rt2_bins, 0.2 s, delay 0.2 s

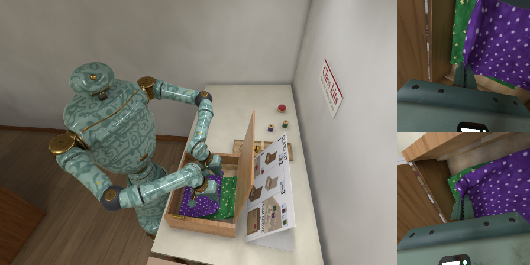R 620 -2 109, 38 17 -91, -85 -33 -41, 3. L 568 118 108, 38 16 -91, -84 -35 -41, 3. Base. Camera 893 -322 959, -48 52 -70, 81 56 -14

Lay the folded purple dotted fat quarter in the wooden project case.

0 136 131 110 128 128 128 253 136 131 110 128 128 128 255 128 128 128
